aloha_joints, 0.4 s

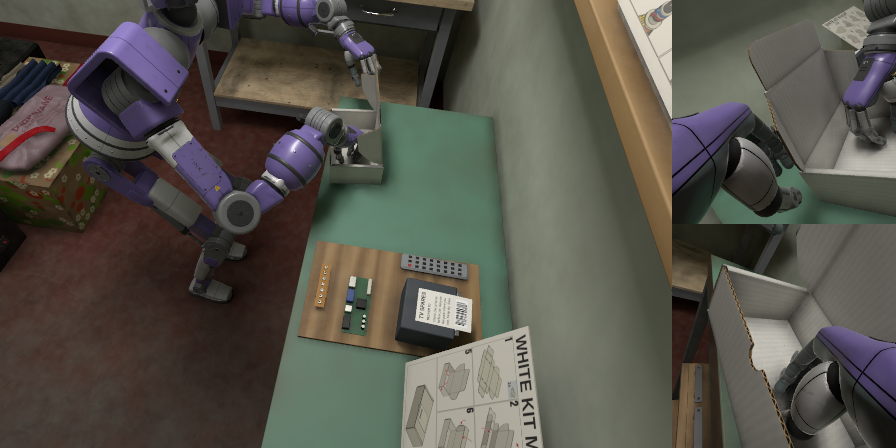R joints 73 22 -55 107 43 -72 7, 487 45 778, 2 2 -100, 57 82 3, 20, tips 15 30 124, 21 64 126, 4 65 125, -13 65 122. L joints 30 60 4 120 84 -47 -18, 493 244 884, 29 -30 -91, -72 55 -41, 21, tips 15 -29 125, 21 -65 126, 4 -65 126, -12 -65 121. Torso joints 341. Base. Camera 572 -832 1674, -6 58 -81, 98 18 5
[0.530, 1.056, 0.073, 2.089, 1.472, -0.816, -0.315, 0.22, 0.015, -0.029, 0.125, 0.021, -0.065, 0.126, 0.004, -0.065, 0.126, -0.012, -0.065, 0.121, 1.279, 0.387, -0.955, 1.863, 0.752, -1.252, 0.124, 0.21, 0.015, 0.030, 0.124, 0.021, 0.064, 0.126, 0.004, 0.065, 0.125, -0.013, 0.065, 0.122, 0.341, 0.000, 0.000, 0.000]

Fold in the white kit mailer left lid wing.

[0.347, 0.875, 0.162, 2.154, 1.518, -0.641, -0.565, 0.21, 0.015, -0.028, 0.124, 0.021, -0.062, 0.125, 0.004, -0.065, 0.125, -0.012, -0.066, 0.121, 1.263, 0.391, -0.960, 1.853, 0.743, -1.229, 0.115, 0.23, 0.015, 0.028, 0.125, 0.022, 0.064, 0.126, 0.004, 0.065, 0.125, -0.013, 0.066, 0.122, 0.340, 0.000, 0.000, 0.000]
